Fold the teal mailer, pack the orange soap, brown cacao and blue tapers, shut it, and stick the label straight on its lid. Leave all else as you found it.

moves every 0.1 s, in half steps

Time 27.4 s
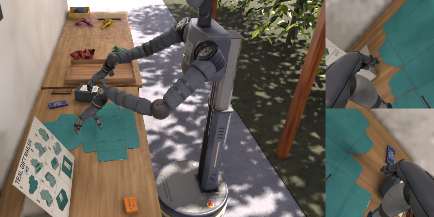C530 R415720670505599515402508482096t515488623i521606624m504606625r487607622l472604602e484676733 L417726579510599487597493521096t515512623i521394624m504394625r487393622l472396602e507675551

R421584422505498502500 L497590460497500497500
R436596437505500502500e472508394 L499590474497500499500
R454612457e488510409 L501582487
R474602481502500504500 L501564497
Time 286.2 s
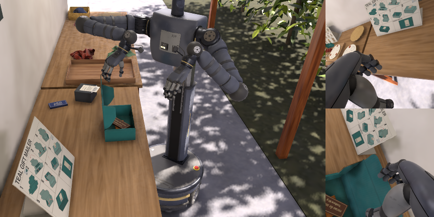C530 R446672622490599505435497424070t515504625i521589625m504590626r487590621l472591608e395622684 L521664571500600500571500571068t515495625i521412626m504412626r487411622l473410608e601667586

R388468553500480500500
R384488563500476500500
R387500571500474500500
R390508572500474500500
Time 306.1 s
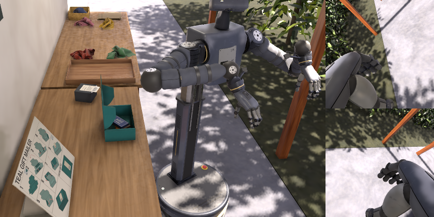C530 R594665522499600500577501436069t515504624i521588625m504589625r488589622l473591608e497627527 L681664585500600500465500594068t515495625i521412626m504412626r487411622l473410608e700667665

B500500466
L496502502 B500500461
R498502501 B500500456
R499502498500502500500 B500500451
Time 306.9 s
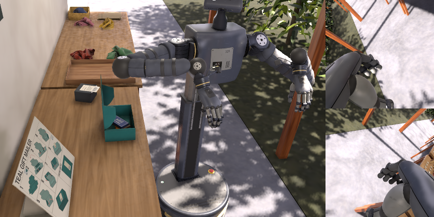C530 R556665521499600500553500415069t515504624i521588625m504589625r488589622l473591608e466627554 L657664556500600500495500600068t515495625i521412626m504412626r487411622l473410608e700667627

R498502501 B500500432
B500500429
B500499426
B500499424
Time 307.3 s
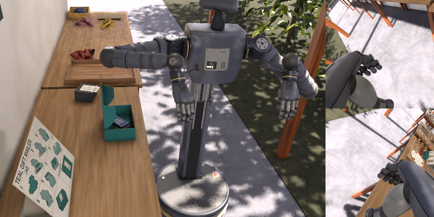C530 R529665528500600500534500406069t515504624i521588625m504589625r488589622l473591608e448627579 L635664539500600500517500599068t515495625i521412626m504412626r487411622l473410608e693667600

B500499421
L498502501 B500499419
B500499417
B500499416
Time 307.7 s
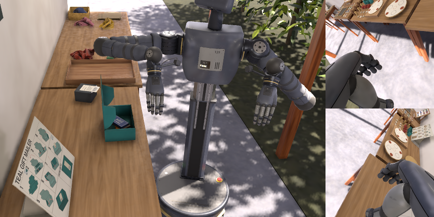C530 R500665542500600500509500400069t515504624i521588625m504589625r488589622l473591608e435627611 L606664527500600500540500591068t515495625i521412626m504412626r487411622l473410608e678667572

L500500500 B500499415
B499499414
B499499414
B500499414
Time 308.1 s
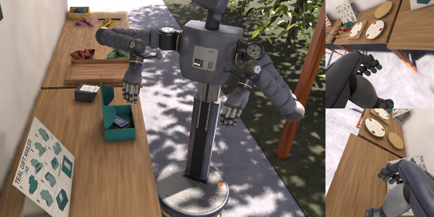C530 R476665564500600500483500401069t515504624i521588625m504589625r488589622l473591608e431627648 L574664522500600500563500578068t515495625i521412626m504412626r487411622l473410608e655667547

B500499414
B500499415
B500499417
R501502502 B499499418
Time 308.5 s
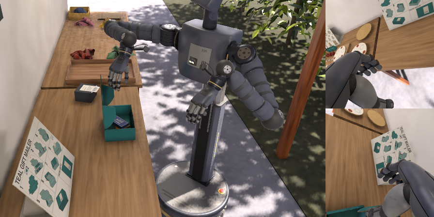C530 R458665591500600501459500409069t515504624i521588625m504589625r488589622l473591608e435627684 L542664525500600500580500559068t515495625i521412626m504412626r487411622l473410608e626667529

B499499420
L503502501 B499499421
B500499424
B500499427
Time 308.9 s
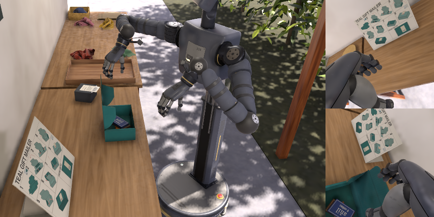C530 R448665620500600500438500421069t515504624i521588625m504589625r488589622l473591608e448627715 L514664536500600500592500539068t515495625i521412626m504412626r487411622l473410608e597667519

B499499431
B499499434
B499499436
B499499440
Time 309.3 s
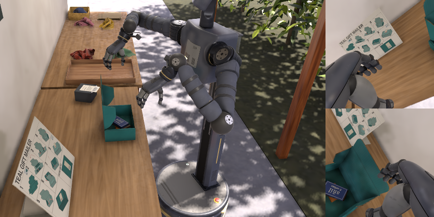C530 R445665645500600500424500435069t515504624i521588625m504589625r488589622l473591608e465627739 L493664549500600500598500520068t515495625i521412626m504412626r487411622l473410608e570667517

B499499445
B500499449
R501502497 B500499454
B499499459
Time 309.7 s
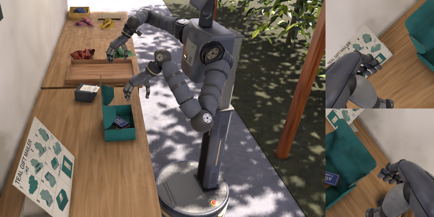C530 R446665664500600500415500447069t515504624i521588625m504589625r488589622l473591608e481627755 L479664562500600500600500505068t515495625i521412626m504412626r487411622l473410608e550667519

L502502499 B499499464
L504502498 B499499467
B499499473
R499502498 B500499478
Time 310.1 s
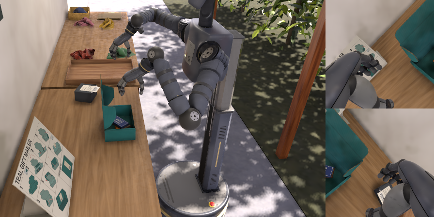C530 R449665675500600500410500455069t515504624i521588625m504589625r488589622l473591608e492627763 L473664571500600500600500495068t515495625i521412626m504412626r487411622l473410608e537667521

B500499484
R498502496 L501502497 B500499490
R499502498500498500500 L501502497 B499499495
hold
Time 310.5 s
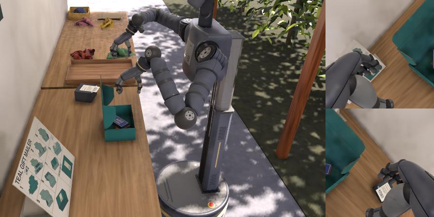C530 R449665678500600500410500457069t515504624i521588625m504589625r488589622l473591608e496627766 L470664574500600500600500493068t515495625i521412626m504412626r487411622l473410608e533667523

hold
R502502499
hold
hold
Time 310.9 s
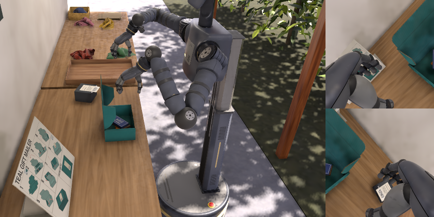C530 R449665679500600500410500457069t515504624i521588625m504589625r488589622l473591608e496627766 L470664574500600500600500492068t515495625i521412626m504412626r487411622l473410608e533667523

hold
hold
R485502467500504504500t500505500i500495500m500495500r500495500l500493501 L500532511498520505500t500496500i500504500m500505500r500504500l500507501 B500500500
R470504433497510508500t500512500i500488500m500488500r500488500l500486501 L498566521496542511500t500489500i500511500m500512500r500511500l500515501
R457506403496514511500i500488500m500488500r500488500l500488500 L495592524495558513500t500489500i500511500m500512500r500512500
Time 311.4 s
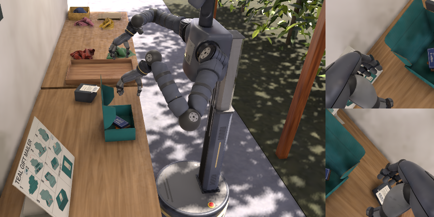C530 R446665672497600499408497460059t515509625i521583626m504583625r488584622l473583610e489628760 L470670577496600499597503477058t515490625i521417626m504417626r487416622l473418609e539670522

R447506388497516512500t500511500i500488500m500488500r500488500l499490499 L494604527496568515500t500490500i500512500m500512500r500512500l500504500
R447506381495516513500t500510500i500495500m500495500r500495500l499497500e413500385 L497610532496572515500t500492500i500505500m500506500r500505500l500503500
R447504383496516515500t500508500i500495500m500495500r500495500l500496500 L496610535495572518500t500497500i500504500m500504500r500504500
R447506388496516515500t500503500i500497500m500496500r500496500 L496610535495570518500t500497500i500502500
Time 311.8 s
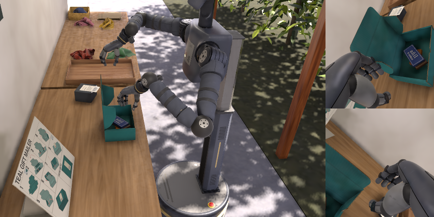C530 R436666650489599498405489470037t515521625i521572626m504573625r488574622l472574609e471629736 L469690582486599499577510436038t515480625i521427626m504428626r487426622l473424609e552677522

R450514393496516515500m500499500l500498500 L495610533495570518500t500497499i500504499m500502499
R464538420496512511500t500507498i500495499m500498499 L495614533495570518500t500498500i500501500m500500499
R479554454496506506500t500501500i500499500m500499500e489522457 L496614535496566515500
R491540484e497512484 L494606536497546512500m500499500
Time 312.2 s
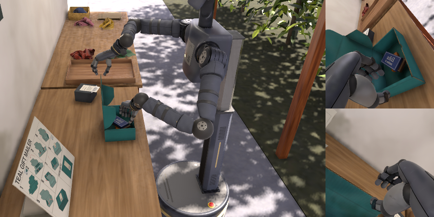C530 R426672628481598496404480480027t515527624i521567625m504569625r488570622l472572609e464633717 L467717590474596507527514405033t515477625i521429625m504429625r487428622l473426609e552682526

R498514501499502503500e499506494 L495592533499524507500
R502502504i500501500e500502500 L500556520499510503500
L501518506
hold
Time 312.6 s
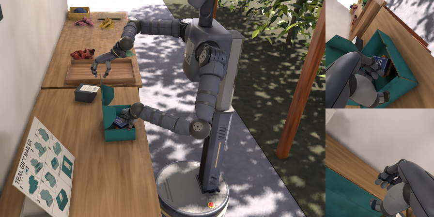C530 R426674629480598496404479481030t515524625i521569625m504569625r488570622l472572609e464634717 L467730595472596509515513402034t515478625i521429626m504429625r487428622l473426609e551686531

hold
hold
hold
R501520502t500506500i500495500m500495500r500495500l500495500 L500522500t500494500i500506500m500504501r500506500l500504500
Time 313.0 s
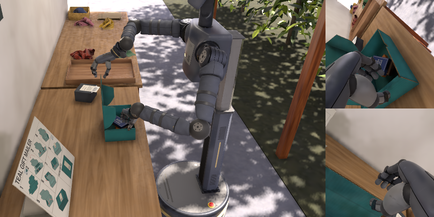C530 R426674629480598496404479481030t515524625i521569625m504569625r488570622l472572609e464634717 L466729595472596509516513402034t515478625i521429626m504429625r487428622l473426609e551686531

R501538502 L497544499
R499548503t500506500i500495500m500495500r500495500l500495500 L497554499500502500500t500494500i500506500m500505500r500506500l500504500
R500544504t500505500i500495500m500495500r500495500l500495500 L498550501t500495500i500506500m500506500r500506500l500505500
R500528504t500505500i500495500m500495500r500495500l500495500 L498532501t500495500i500506500m500506500r500506500l500505500
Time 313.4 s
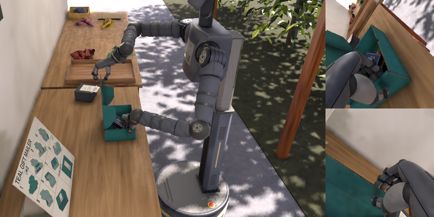C530 R426683629480598496404479481017t515531625i521563625m504563625r488563622l472566609e465639717 L466739595472596509515514402020t515470625i521436626m504435626r487435622l473431610e551689534

Rt500505500i500495500m500495500r500495500l500495500 Lt500495500i500506500m500506500r500506500l500506500
R502502499t500505500i500495500m500495500r500495500l500495500 Lt500495500i500506500m500506500r500506500l500506500
Rt500507498i500496499m500498499l500496500 Li500502500m500503500l500506500
Rt501515495i499492497m500496498 Lt500493498i500504498m500502499r500506499l500508500
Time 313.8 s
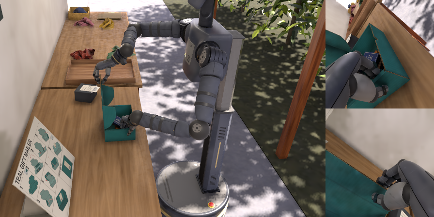C530 R426683629480598496404479481006t515536625i521557626m504557625r488558622l472560609e465640717 L466740595472596509515513402009t515466625i521442626m504441626r487442622l472438610e551689534

Rt502516494i499491497m500495498r500494500l500495500 Lt501487495i499507497m500503498r501504499
Rt501509497i500495498m500497499l500495500 Lt501486495i499508497
Rt501507498m500498500r500498499l501498499 Lm500503499r501504498
Rt501507498i500497499m500499500r500497499l501498499 Lt501486495l501503499
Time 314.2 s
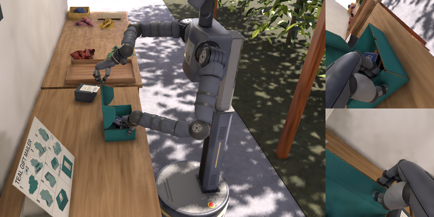C530 R426683629480598496404479481000t515540624i521554624m504555624r487554622l472557609e465639717 L466741595472596509514513402006t515464624i521444625m504443625r487443622l472443610e551689534

Rt500506498i500498500m501500500r500498499
Rt500505498r500498499l500499500 L502500499t501487496r500503499
R499502498t500503499i500499500m500501500
Rt500502499
R500502500r501499500
Lt501489496i500505498m500501499
hold
Rt500508498i500497499m500499500r500498499 Lt501485495i500507498m500502499
Rt501514495i499494498m500497499 Lt501483494i500508497m500503499r501504498
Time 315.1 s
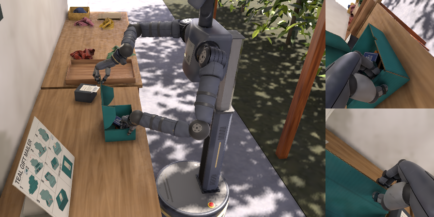C530 R426683629480598496404479481001t515539624i521554625m504556625r488554622l472557609e465639717 L466740595472596509514513402006t515464624i521444625m504443625r487443622l472444610e551689534

R500500500499502507500t501515494i499494497r500497499
R502500499496502520500t501515494i499493497m500497499
R502502499493500529500l501498499e502506505 Lr500503499
R498504501492500536500r501496498
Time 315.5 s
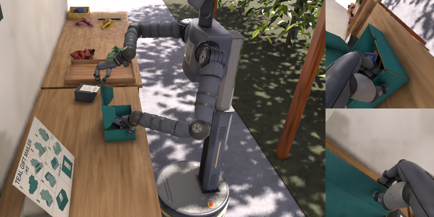C530 R425683629468594494407467482000t515540623i520554624m504554625r487555622l472558610e465641718 L466740595472596509514513402005t515464624i522444625m504443625r487444622l472444610e551689534

R496510500491502543500t501514495i500494498
R496518500490502551500
R494528501490502555500e508546490
R494540501490502555500e510550482
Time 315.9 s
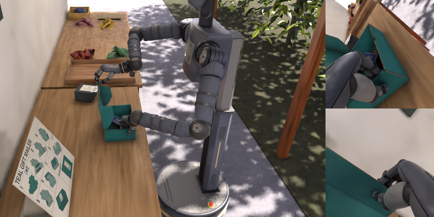C530 R423684628436576487425435485000t515540623i521554625m504555625r488555622l472561610e467648718 L466740595472596509515513402005t515464624i522444625m504443625r487443622l472444610e551689534

R492552501491502552500e513558475 L500502500
R489560500491504548500e515560469
R487564499490504542500e515556465
R487564499492502536500t501512496i500492497m500496498l501497499
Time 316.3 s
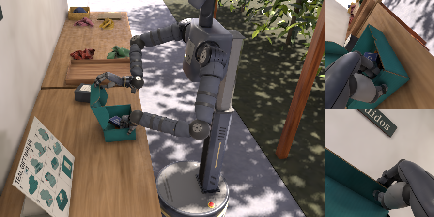C530 R421692628413547483454412491000t515542623i521555625m504555625r488555622l472558609e469660712 L466740595472596509515513402005t515464624i522444625m504443625r487443622l472444610e551689534

R487560499494500531500
R485552500495500524500
R487538499496502515500
R491526500499502507500
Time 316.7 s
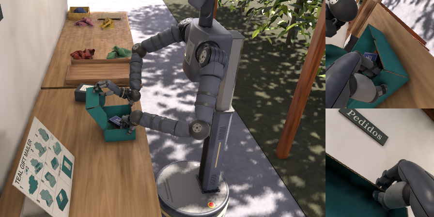C530 R418700627406528481472404495000t515541624i521555625m504555625r488555622l473556609e473668705 L466740595472596509515513402005t515464624i522444625m504443625r487443622l472444610e551689534

R503506503501502493500 Lr501504498
R518480505505502476500
R528462509507502462500e481452546
R535458510509500452500e481446546
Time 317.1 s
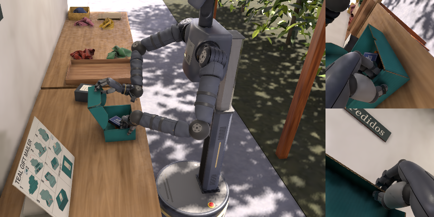C530 R421698628409538483463407493000t515541624i521555625m504555625r488555622l473556609e471664710 L466740595472596509514513402005t515464624i522444625m504443625r487444622l472444610e551689534

R537460510510500449500e486450541
R535464509509500452500e490456531
R527474506506500464500
R514490502503500483500
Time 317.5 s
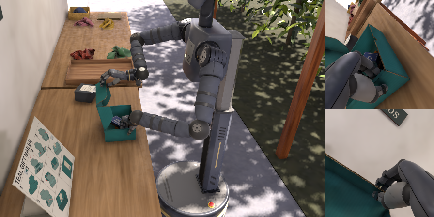C530 R429690629428568486434426488000t515541624i521554625m504555624r488554622l473556609e469655717 L466740595472596509514513402005t515464624i522444625m504443625r487444622l472444610e551689534

hold
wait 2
Rt500507498i500496499m500498500r500499499 L500500500t501492498i499504499m500501500r500502499l501501500
Rt499500500i500499500m500499500r500499500 Lt500499500i500500501m500501500r500501500l500500501
Rt500499500i500502500m500502500r500502500l500502500 L500500500t500501500i500499500m500498500r500498500l500498500
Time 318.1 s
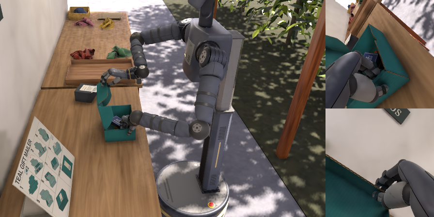C530 R430689630430571487431429487000t515540624i521555625m504555625r488555622l473556609e468655717 L466740595472596509514513402007t516465625i521443626m504443625r487443622l472444610e551689534

R501504502t500498500i500503500m500503500r500503500l500503500 L500500500t500502499i500497499m500497499r500497500l499496500
Rt500497500i500504500m500504500r500504500l500505500 Lt500503499i500496499m500496499r500496500l499496500
R500502500t500491500i500508500m500508500r500508500l500508500 Lt500508500i500492500m500492500r500492500l500492499
Rt500483500i500515500m500515500r500516500l499514501 Lt500515501i500484501m500487501r500484500l501484499
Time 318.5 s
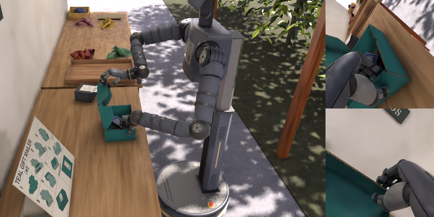C530 R430689630430571487431429487014t515533624i521562625m504562625r488562622l473564609e469655718 L466740595472596509515513402020t515471624i521436625m504436625r487436622l472436609e551689534

R502498499501500497500t500477500i500520500m500518500r500520500l500517501 L501496497t500517501i500483501m500486501l499481500
R511486495503498483500t500474500i500525500m500520501r500523500l498524500 L502464490501496497500t500512500i500488500m500488500r501490500l500487500
R520470487506498469500t500480500i500519500m500519500l500519498 L503432481500488491500r500493500l501493500
R519452465509498457500r500512499l500511498e481454471 L499434459502470475500
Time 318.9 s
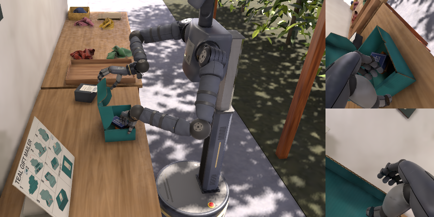C530 R433686629440579488423439485064t515507625i521587625m503585625r488586622l472590609e468652717 L466732593474596508519513403048t515485625i521422626m503422625r488423622l472420610e551686531

R513440446511498451500l501504499e475444450 L494454439505450458500
R504438437511500456500e478448436 L488468429508440450500
R500448441508500464500e485458437 L487476427509438448500
R501470462504500479500e492474462 L482478431512438449500
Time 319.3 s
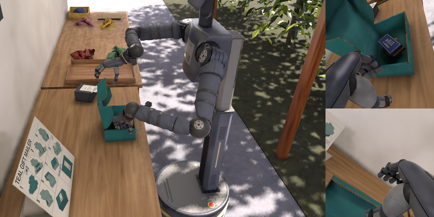C530 R435673615470595494407469481074t515502625i522591625m503591625r488592621l473592608e463642705 L465723576510599511565502424050t515486624i521421625m503421625r487420622l473418610e549680526

L472482438515438451500
R502502504499500498500 L449488450525438458500
L427494460535438467500
L417498463540436471500
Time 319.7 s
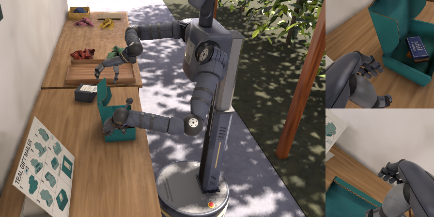C530 R436673615472596494406471481074t515502625i522591625m503591625r488592621l473592608e463641703 L454720567527587541591490460050t515486624i521421625m503421625r487420622l473418610e542680528

L417500463539436474500
L425500466535440475500
L437502471532450479500
L462502484518470487500
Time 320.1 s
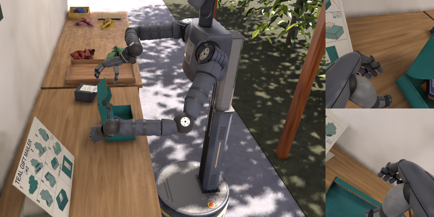C530 R436673615472596494406471481074t515502625i522591625m503591625r488592621l473592608e463641703 L438719561518567572598479495050t515486624i521421625m503421625r487420622l473418610e533681533

hold
hold
hold
hold
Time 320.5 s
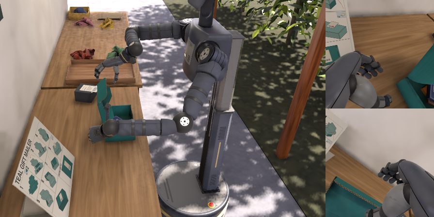C530 R436673615472596494406471481074t515502625i522591625m503591625r488592621l473592608e463641703 L437718561517567572598478497050t515486624i521421625m503421625r487420622l473418610e532681534

hold
R498502501
hold
L500504500
hold
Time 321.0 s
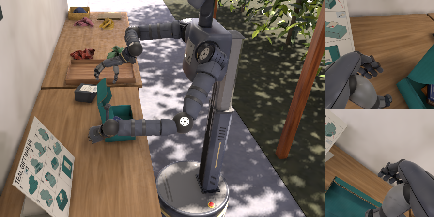C530 R435673615472596494406471481074t515502625i522591625m503591625r488592621l473592608e463641703 L438719561517567572598478497050t515486624i521421625m503421625r487420622l473418610e532681534

hold
hold
R479502488 L488506512
R458502475501500497500 L475514522
